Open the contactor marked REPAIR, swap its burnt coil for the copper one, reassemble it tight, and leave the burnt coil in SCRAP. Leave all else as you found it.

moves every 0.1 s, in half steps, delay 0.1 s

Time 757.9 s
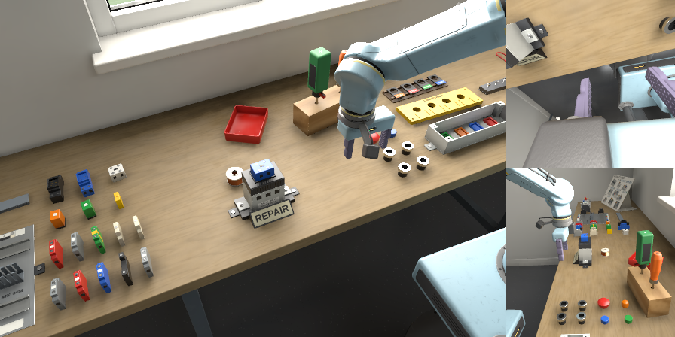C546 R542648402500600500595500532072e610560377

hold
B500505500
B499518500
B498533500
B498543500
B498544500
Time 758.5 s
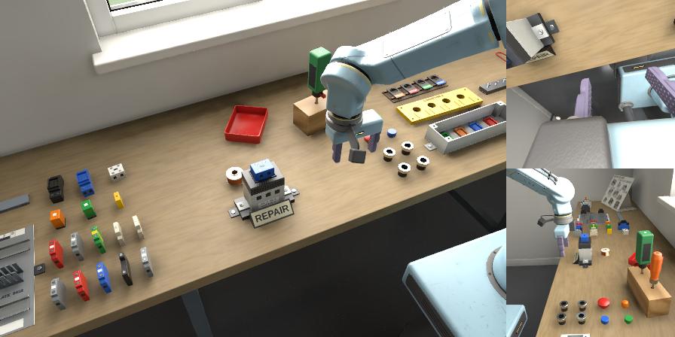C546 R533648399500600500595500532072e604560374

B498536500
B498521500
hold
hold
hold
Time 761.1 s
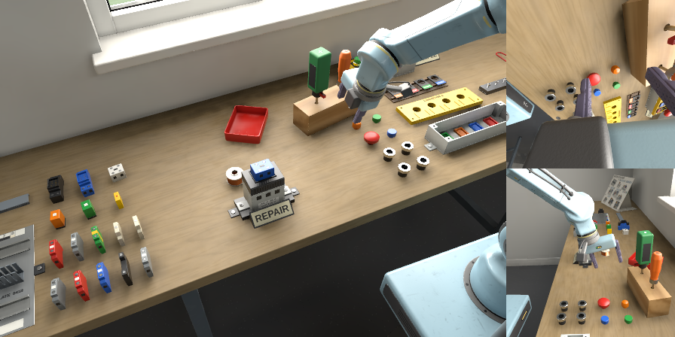C546 R552654439489597523466475591072e606559379

R509502514503484500500
hold
hold
hold
R490512504
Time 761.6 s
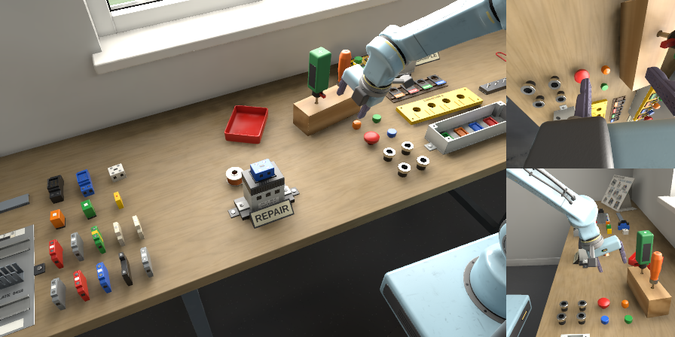C546 R555654444485596524449472581072e607559381

R477526509
R468538519
R466536523
R472524523
R483506520
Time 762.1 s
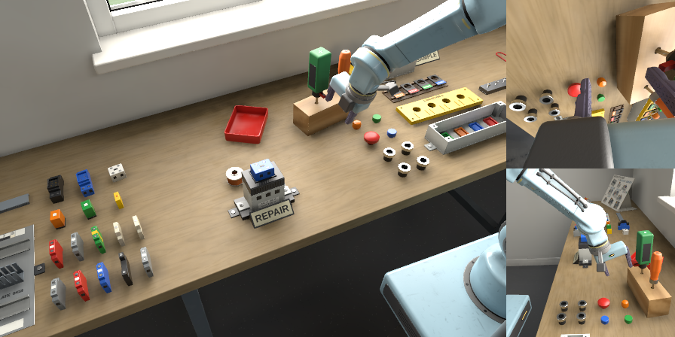C546 R549661448485596524449472582072e602563389

R489498517
R490500516
R494500511
hold
hold
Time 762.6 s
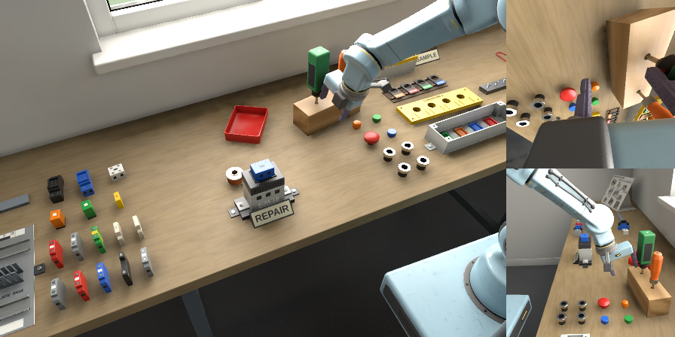C546 R546662452485596524449472582072e600565393

hold
R503480494
R504460487500504500481
R501440487496526501500
R493432496490550501500
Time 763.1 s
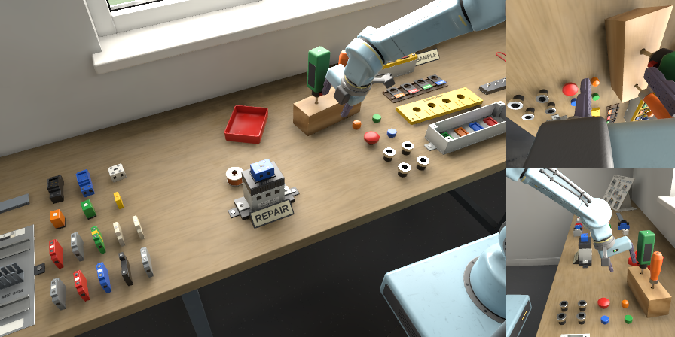C546 R547658451485596524450472582070e601564390

R487428504487562501500
R483426509486564503500
R479432513487562504500
R476436519489564503500
R473444524487562501500
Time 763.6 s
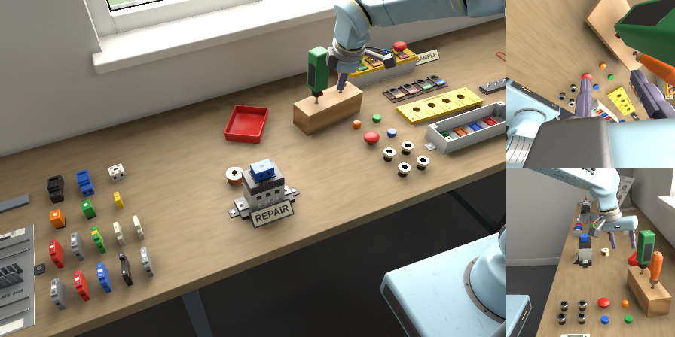C546 R542637452495598518508482598053e599562385

R470450530486562503500
R466460537486564503500
R462468544487564501500
R459476550487562501500
R459482553489558503500
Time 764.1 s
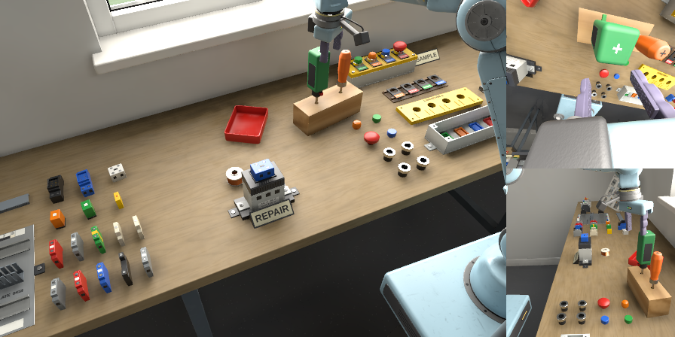C546 R535625461500600508559493581053e588570395

R466488545492546503500
R475494534493534501500
R486496517496518501500
hold
hold
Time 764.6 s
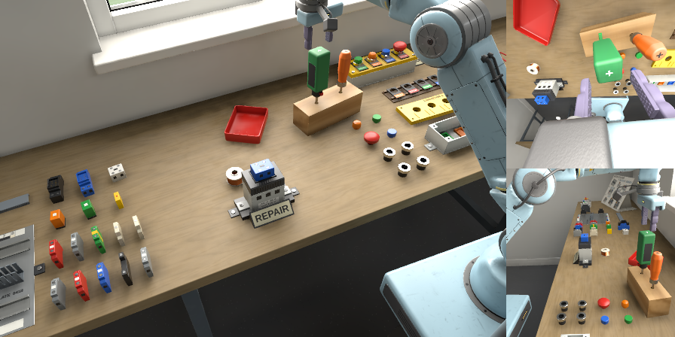C546 R526622471500600500585500553053e577583407

hold
hold
R504516499500502500500
R507534499
R506550500
R501560501
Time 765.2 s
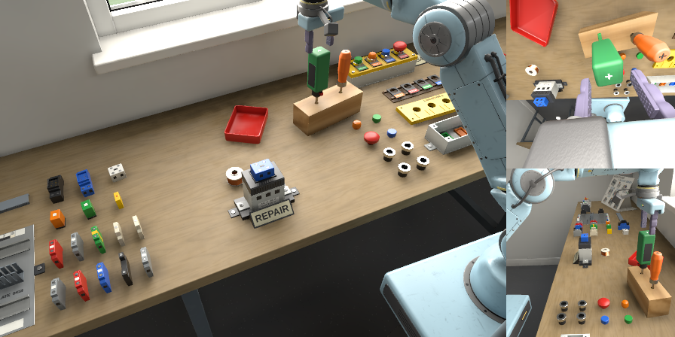C546 R527625471500600500585500552053e578582406

R503550503
R506532503
R504514501
hold
hold
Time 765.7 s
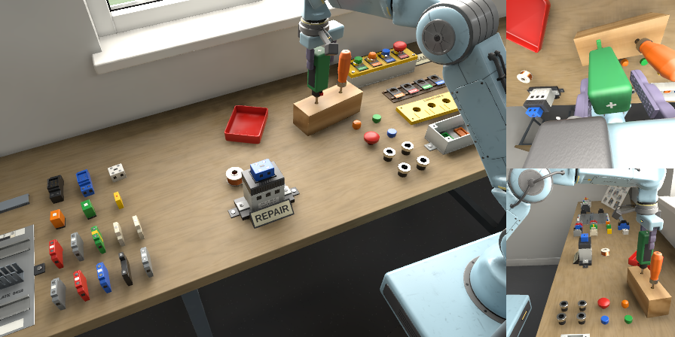C546 R528637471499600500585500552053e579582407

R500500500500500500460
R500500500500500500460
R500502500500500500460
R500502500500500500490
R500502500500500500490
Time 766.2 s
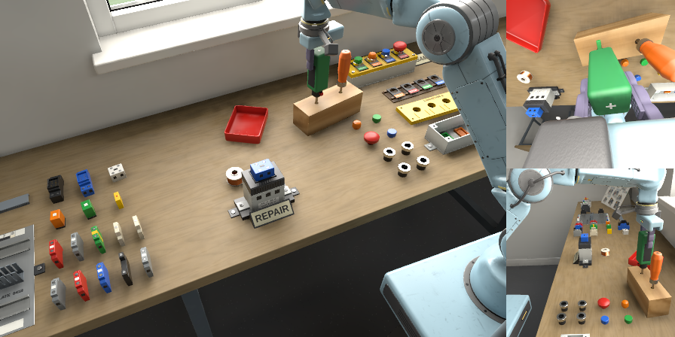C546 R528637471499600501585500552042e579582407

R500502500500500500490
hold
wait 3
R500482500
R500458500
R500426500
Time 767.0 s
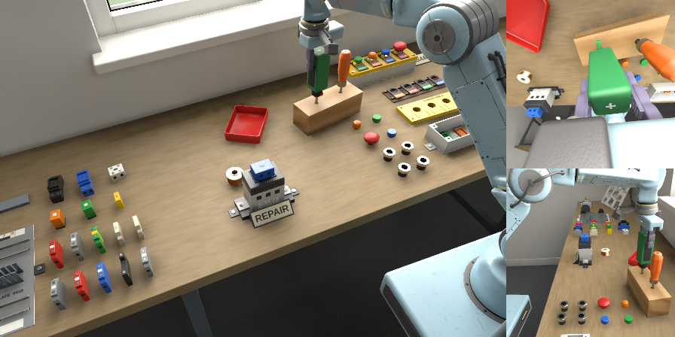C546 R528637471500600501585500552041e579582406

R500406500
R500412500501496499500
R499432496500492500500
R491460469500486500500
R484482439500480500500
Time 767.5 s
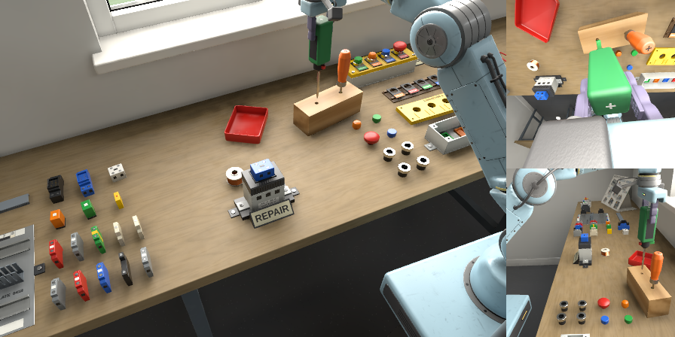C546 R528617471500600501584500554041e577584408

R478500414501476501500
R478516405501476501500
R477518398500476500500
R474520395501476499500
R474520398501476499500
